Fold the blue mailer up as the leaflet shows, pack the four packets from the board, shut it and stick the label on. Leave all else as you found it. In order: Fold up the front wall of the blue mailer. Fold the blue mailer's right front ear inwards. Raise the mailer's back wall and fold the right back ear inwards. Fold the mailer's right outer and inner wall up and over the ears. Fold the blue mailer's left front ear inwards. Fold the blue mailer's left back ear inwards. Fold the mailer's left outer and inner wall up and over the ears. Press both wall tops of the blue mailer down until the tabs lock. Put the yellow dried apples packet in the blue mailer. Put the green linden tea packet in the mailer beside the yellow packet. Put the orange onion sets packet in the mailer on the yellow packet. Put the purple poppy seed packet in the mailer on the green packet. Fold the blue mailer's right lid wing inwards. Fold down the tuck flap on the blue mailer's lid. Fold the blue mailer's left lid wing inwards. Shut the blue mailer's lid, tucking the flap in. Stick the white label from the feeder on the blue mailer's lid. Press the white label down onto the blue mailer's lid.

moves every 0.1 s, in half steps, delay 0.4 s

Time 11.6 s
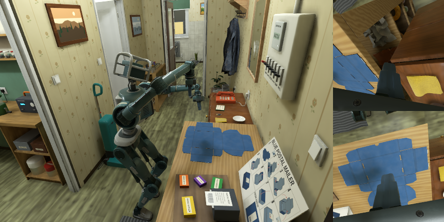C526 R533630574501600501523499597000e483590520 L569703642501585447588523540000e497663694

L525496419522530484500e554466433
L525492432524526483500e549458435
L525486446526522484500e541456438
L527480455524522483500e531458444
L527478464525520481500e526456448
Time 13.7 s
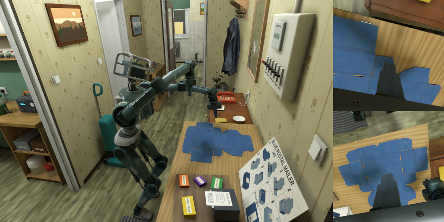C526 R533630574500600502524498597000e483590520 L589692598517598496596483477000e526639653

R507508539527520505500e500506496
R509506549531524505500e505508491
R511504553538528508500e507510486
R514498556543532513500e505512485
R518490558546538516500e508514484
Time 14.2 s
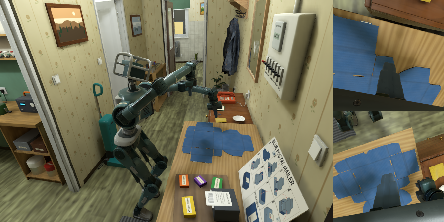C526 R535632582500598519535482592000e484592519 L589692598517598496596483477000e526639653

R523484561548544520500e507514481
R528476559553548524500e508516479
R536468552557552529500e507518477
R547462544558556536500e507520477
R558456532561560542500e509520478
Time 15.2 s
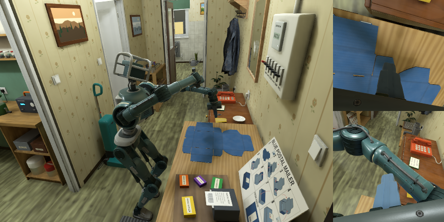C526 R555619608521539590597479486000e488600509 L589692598517598496596483477000e526639653

R602512417569572564500
R597534401567572563500
R587556385566572565500
R576572373566576565500
R560574369564576559500
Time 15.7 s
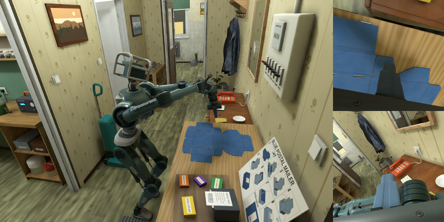C526 R579616595561510578565550443000e490607502 L589692598517598496596483477000e526639653

R545570366565578553500
R529566362565578549500
R511568369561576547500e499520484
R492574379558574545500
R473586390557574547500
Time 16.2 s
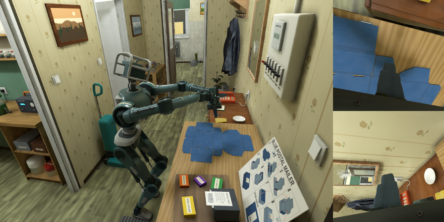C526 R599634560593522530485596476000e491615496 L589692598517598496596483477000e526639653

R459600390561578549500
R446610394565580549500
R440608407563578543500e495532475
R436598423556574540500e492530476
R436584441548568538500
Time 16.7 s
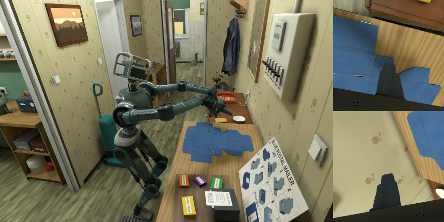C526 R595657527579560488455571554000e491623491 L589692598517598496596483477000e526639653

R438572455541560534500
R443558467534552531500
R450546475527544527500
R457536483522536522500
R466526487516528517500
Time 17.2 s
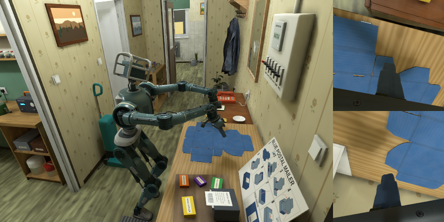C526 R576684506537592487496515599000e488632484 L589692598517598496596483477000e526639653

R477518493512518513500
R487510495505510507500
hold
hold
R500500500500500500500
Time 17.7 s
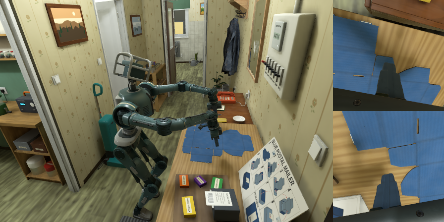C526 R567692503518598496521500598000e487637481 L589692598517598496596483477000e526639653

hold
R500502500 L500504500
R499526497 L500528500
R496556494 L500558500
R495572493 L500574500
R495570493e497526496 L498574499e500526496
R496554496 L497560501
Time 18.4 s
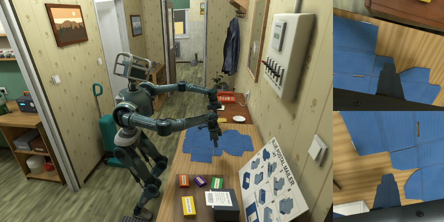C526 R566694502517598496523500597000e487639481 L589694598517598496596483477000e526641653

R497538496 L499544502
R498528499 L500532500
R500522500 L501524498
R502512501 L500514500
hold
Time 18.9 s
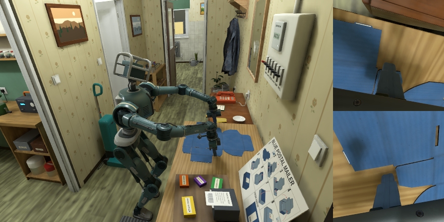C526 R565710500517598496523500597000e486646480 L589712598517598496596483477000e525648652

hold
R473504509497500492500 L470506501499500497500
R443502516496500482500 L438504502498500495500
R422502517495500479500 L419504506
R424502513497500480500 L422504508
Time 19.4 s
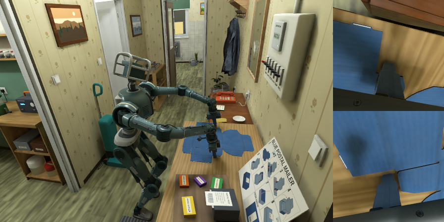C526 R565713500518598495523500597000e486647480 L589714598518598496596481477000e525649651

R436502510499498488500e455492461 L436504508
R447502507 L447504507
R467504503 L467504503
R488502501 L487502503
R498494499 L499494502
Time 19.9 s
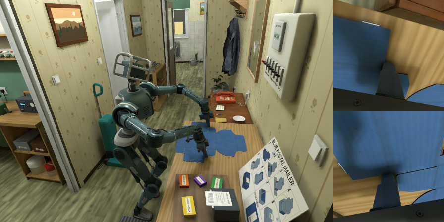C526 R549712504534594492523500597000e472645465 L572714599521598495595478477000e521648665

R502486496 L502486501
R505484498 L504484500
hold
hold
L500500500
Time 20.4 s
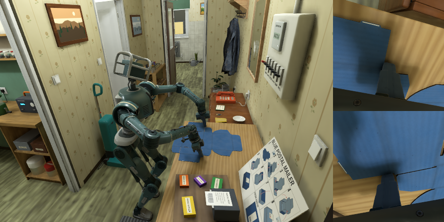C526 R545710504534594493523500597000e469644463 L568712600520598495595479477000e521647668

R500496500 L500496500500500500540
R499476502 L502478496499500502540
R494458508 L503460490496500503540
R475468528 L492468467489500508540
R455486549499502497500 L478488442482502513540
R443500563 L468500426476504517540
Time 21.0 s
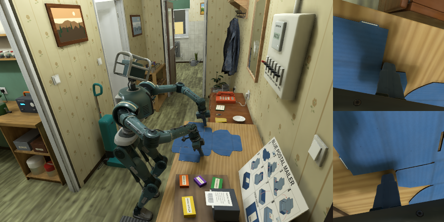C526 R545708504533594493523500597000e469643463 L569710600519598495595480477000e521646667

R436504573e512500508 L463502414472504520540
R434506577498500499500e520502514 L460504410471504521540
R435504575499500497500e524504519 L460504410471504521540
R433506574e528506523 L460504410471504521540
R433506574499500497500 L464504417472504520540
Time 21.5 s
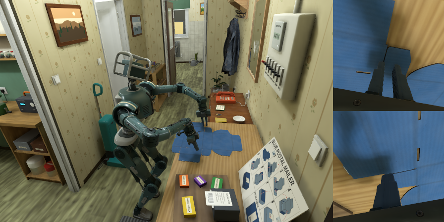C526 R533704518535593492524500597000e470642463 L563706583507597477597488478029e523649662

R435504575 L479500449483502512534
R433504574 L492500485494500504500
R433504576501500498500
R436504573499500497500e552518569 L501502503
R443508563e547518571 L502518501
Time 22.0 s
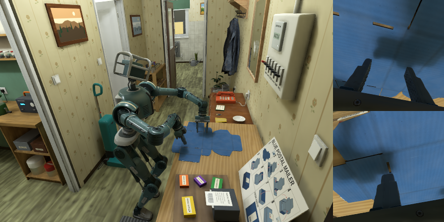C526 R516705536538592491524500597000e478644471 L554707562489589455597499476070e524656653

R451514552499500497500e535524563 L500534500e499508497
R463530533e520530544 L500540500
R479546514 L502536501
R502562501 L500524500
R522562493
